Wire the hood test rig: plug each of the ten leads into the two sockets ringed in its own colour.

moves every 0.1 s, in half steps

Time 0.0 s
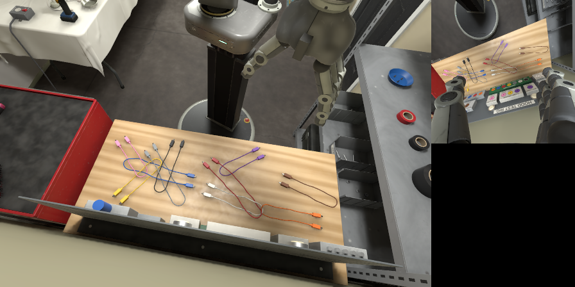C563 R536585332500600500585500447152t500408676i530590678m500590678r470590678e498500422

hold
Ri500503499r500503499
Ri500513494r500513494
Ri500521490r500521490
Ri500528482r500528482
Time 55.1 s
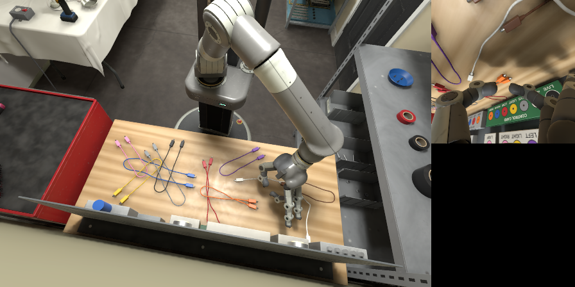C563 R547687306464590477548496412020t500477657i530625657m500521660r470625657e506580381

R431520551502562501500e488496501
R431522551502560501500e485498498
R439526543501554502500e488502495
R456528534501542504500
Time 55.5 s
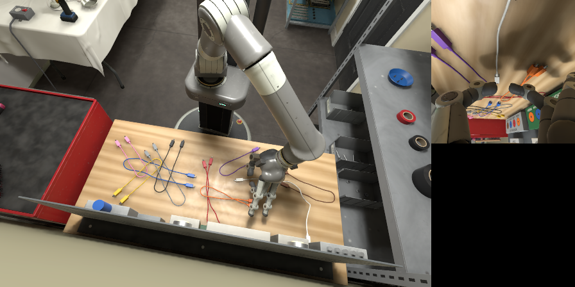C563 R533692317457590493507496400020t500477657i530625657m500521660r470625657e503579382

R473522520502526501500
R488510508
hold
hold
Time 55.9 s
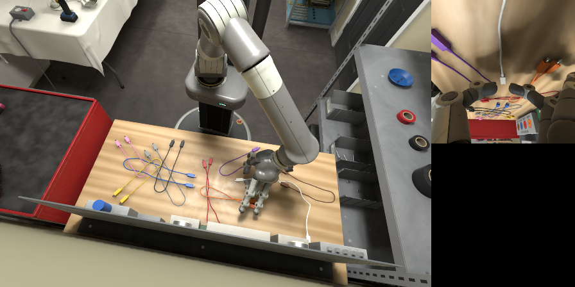C563 R531694318457590498499497400020t500477657i530625657m500521660r470625657e502580381

R500500500
hold
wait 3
R498506501499496504500
R494516500498492507500
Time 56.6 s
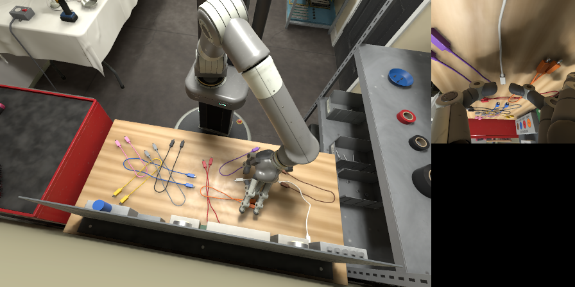C563 R530695318455589497501497400020t500477657i530625657m500521660r470625657e503580380

R492524500498488509500
R490526501498486509500
R492524500498488507500
R494518500497492505500
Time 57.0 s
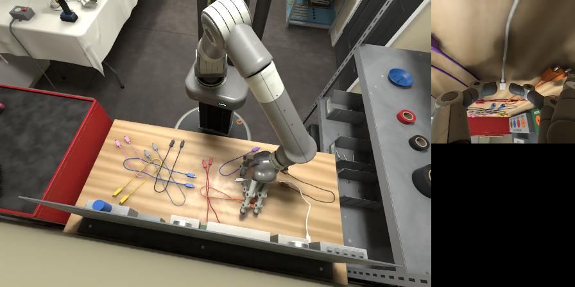C563 R528700318451587491510496401020t500477657i530626656m500521660r470625657e505581379

R496514501i500499501
R499512502
hold
hold
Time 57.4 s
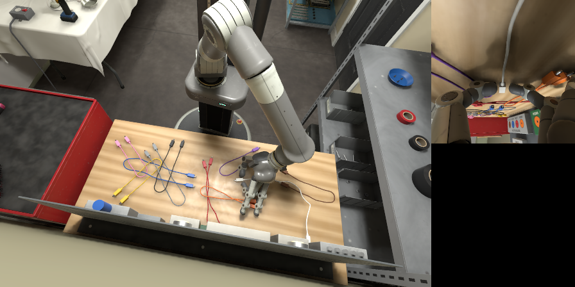C563 R528702318450586489511494401020t500477657i530628653m500521660r470625657e505582378

Ri500495504
Rt500500501
hold
hold
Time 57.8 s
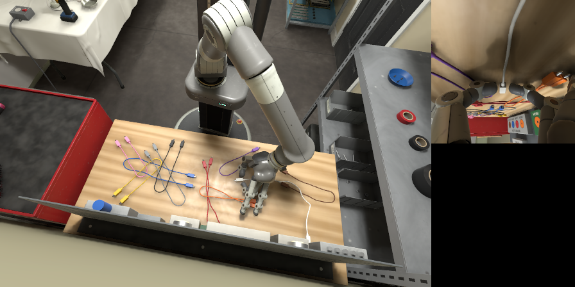C563 R528702318450586489511494401020t500477658i530626655m500521660r470625657e505582378

Ri500496503
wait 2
Rt500505500i500499502m500495500
hold
Rm500495500
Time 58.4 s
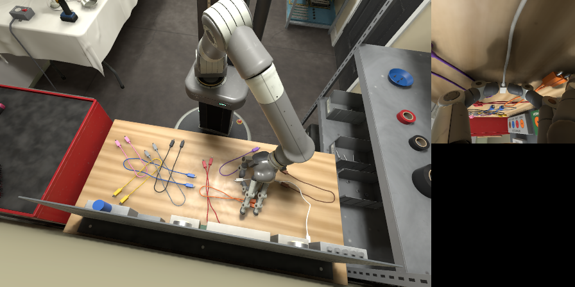C563 R528702319450586490511494401013t500481658i530627655m500517660r470625657e505582378

R499502498t500504500i500498502m500495500
Rm500495500
Rt500502498i500498502m500494496r500499501
Rt500510493i500495504m500481488r500496504
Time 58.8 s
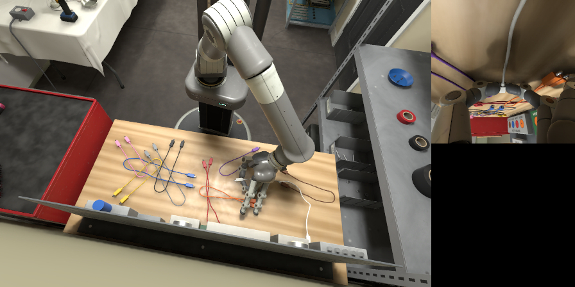C563 R528702318450586489511494401009t500482658i530626656m500514660r470624657e505582378

Rt500517488i500491507m500471478r500493506
Rt500520487m500469477r500493506
Rt500520487i500493506m500468477r500492506
Rt500520487i500493506r500492506
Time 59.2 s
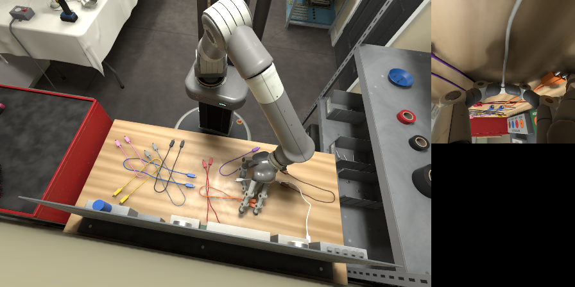C563 R528702318450586489511494401006t500484657i530624657m500513659r470616664e505582379

Ri500492506r500492506
Ri500493506r500492505
Ri500504496m500468476r500514489
Ri500507494
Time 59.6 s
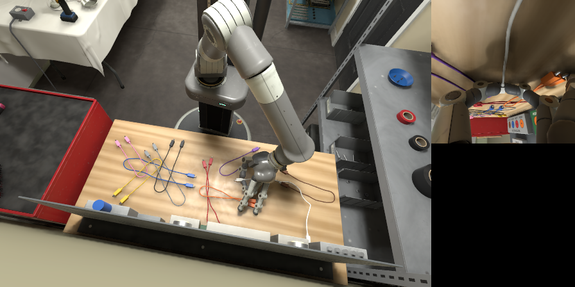C563 R528702318450586489511494401006t500484657i530625656m500513659r470616664e505582379

Ri500508492
Ri500506494
Ri500501500
Ri500496504
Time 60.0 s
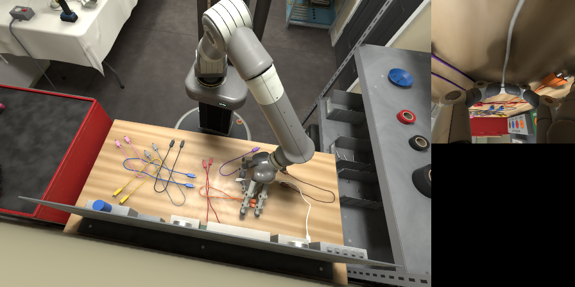C563 R528702318450586490511495401006t500484657i530632650m500513659r470625656e505582378

hold
hold
Ri500501499
Ri500505495
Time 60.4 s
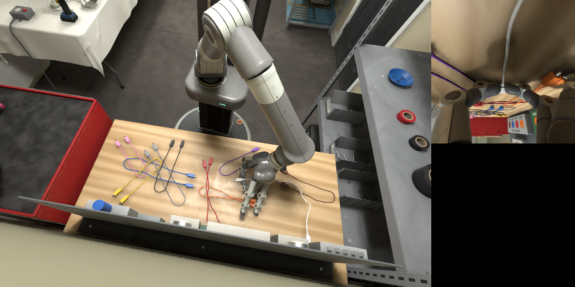C563 R528702318450586490511494401006t500484657i530627655m500513659r470625656e505582378

R498502501
Ri500503497
hold
R500488500i500497503
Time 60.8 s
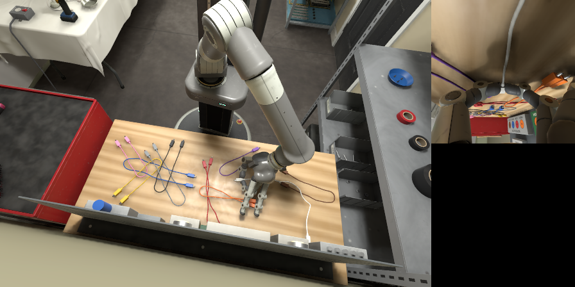C563 R528702318450586490511495401006t500484657i530631651m500513659r470625656e505582378

R499466498500498500500
R502440493500492500500
R506422484501482498500
R509418472503468497500
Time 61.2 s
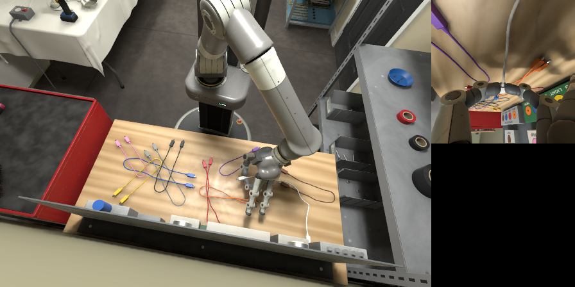C563 R529688315452587485522496402006t500484657i530628654m500513659r470625656e504577385

R510424464503456495500
R512436457503450495500
R512450455503448495500
R514464454503446495500
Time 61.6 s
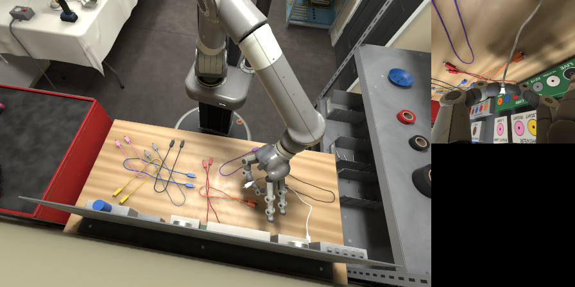C563 R532675306464589471557496418006t500484657i530628654m500513659r470626656e500572393

R516474454503444495500e472494512
R518484453501446498500e473498501
R518494453500446500500e477502494
R524510453498446501500
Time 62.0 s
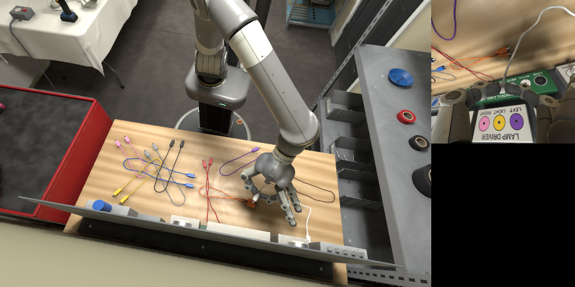C563 R537673295480590460586497449006t500484657i530628654m500513659r470626656e495572394

R526526455496446501500
R527544450494448502500
R524558445492454500500
R516562447494466500500
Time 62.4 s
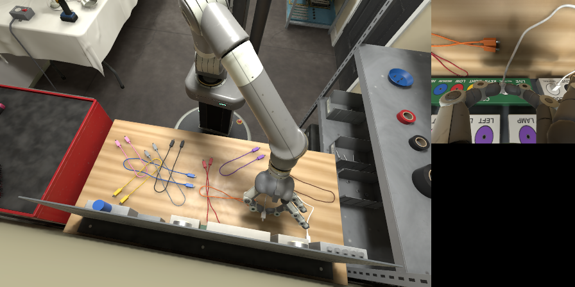C563 R542683283495588452599497484006t500484657i530628654m500513659r470626656e491576386

R506552457496480499500
R502534472
R499516490
hold
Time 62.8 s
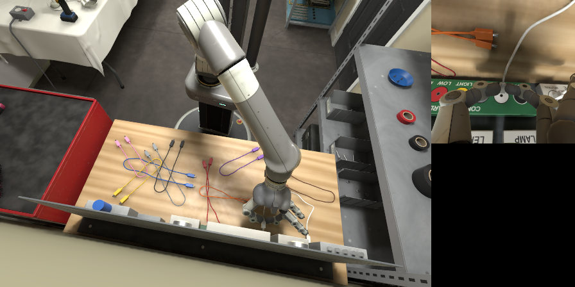C563 R543689278498587451599497489006t500484657i530628654m500513659r470626656e490581379

hold
hold
hold
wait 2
R498498492500498500500
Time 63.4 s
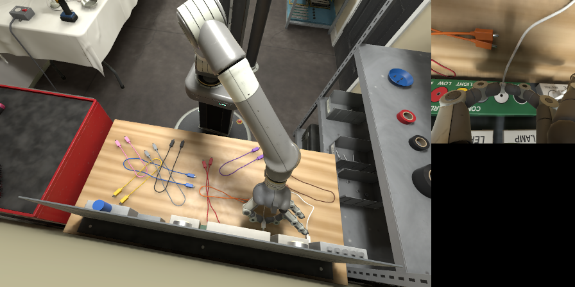C563 R543689278498587451599497489006t500484657i530628654m500513659r470626656e490581379

R497498484
R497500482
R497500484
R499500488
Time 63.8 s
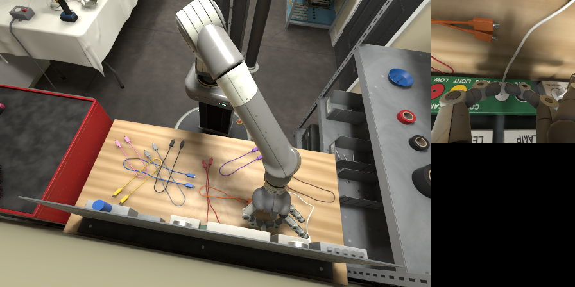C563 R542689274498587451599497490006t500484657i530628654m500513659r470626656e489582377

R499500488498500501500
R497500488
R497500488
R496502487
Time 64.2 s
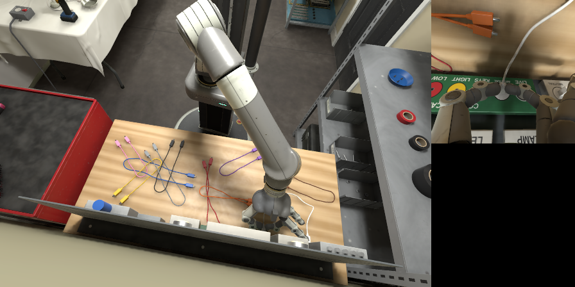C563 R542689273498587450599497490006t500484657i530628654m500513659r470626656e489583376

R497502484
R497502482
R496502478
R495504476
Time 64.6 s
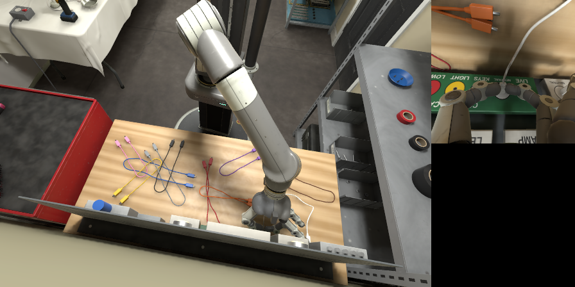C563 R542689271498587450599497490006t500484656i530628654m500513659r470626656e489584375

R496504478i500498502
Rr500504496
hold
hold
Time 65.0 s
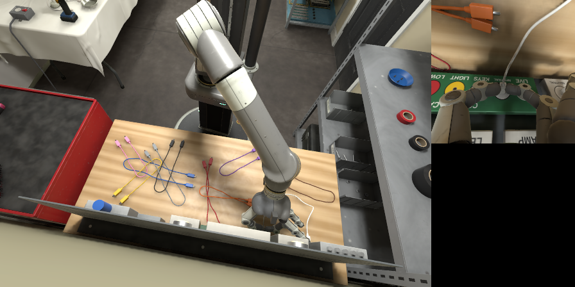C563 R542689271498587450599497490006t500484656i530626656m500513659r470629653e489585375

R498502486
R498502494
R500500500
R499500504
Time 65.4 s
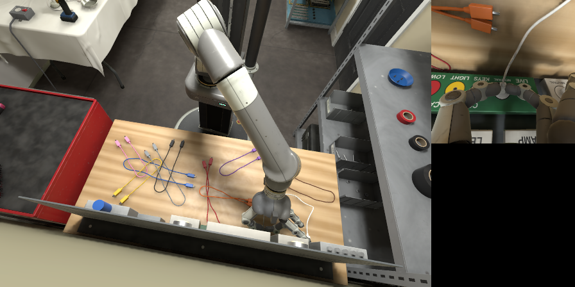C563 R542689271498586450599497490006t500484657i530626656m500513659r470630652e490584375

R499500504
hold
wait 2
Rt500510494m500482490r500498502
Rt500501500m500499500r500500499
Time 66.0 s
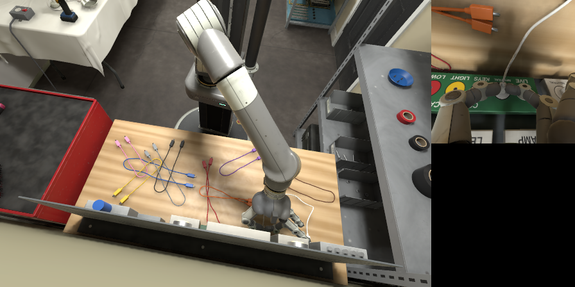C563 R542689271498587450599497490006t500484657i530626656m500513659r470629653e490584375

Rt500498500m500501500r500500499
Rt500497500m500502500
Rt500496499m500503499r500502498
Rt500495500m500505500r500502499
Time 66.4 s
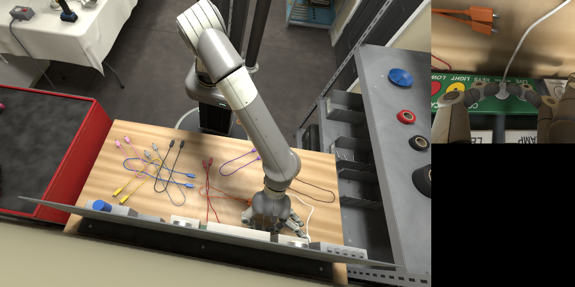C563 R542689272498587450599497490013t500480657i530626656m500517660r470627654e490584376

Ri500499501m500505499r500501500
Rt500498501m500503500r500497503
Rr500496504
hold
hold
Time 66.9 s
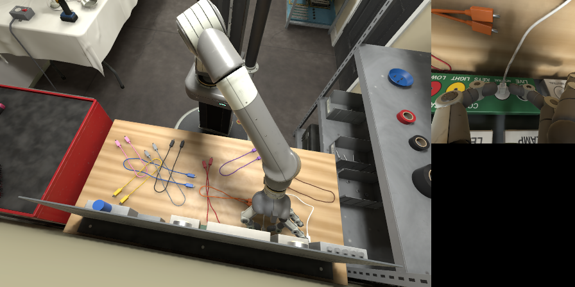C563 R542689272498587450599497490020t500477658i530625657m500520660r470625656e490584376

Rr500499501
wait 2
R500484521502500499500
R496470543504500499500
R479458562508498500500e471466552
